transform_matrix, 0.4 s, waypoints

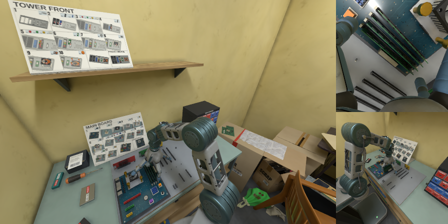R 466 -27 78, -1 13 -99, 100 2 0, 143, tips 0 -81 157, 126 0 136, 0 81 158, -126 0 136. Base. Camera 19 118 739, 76 -44 -48, -50 -87 0
matrix: -0.018 1.000 -0.007 0.466 0.991 0.019 0.132 -0.027 0.132 -0.005 -0.991 0.078; gripper: 0.143; thumb: 0.000 -0.081 0.157; index: 0.126 0.000 0.136; middle: 0.000 0.081 0.158; ring: -0.126 0.000 0.136
base: 0.000 0.000 0.000

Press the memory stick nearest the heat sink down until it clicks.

matrix: -0.018 1.000 -0.009 0.466 0.991 0.019 0.132 -0.027 0.132 -0.006 -0.991 0.094; ring: -0.125 0.000 0.136
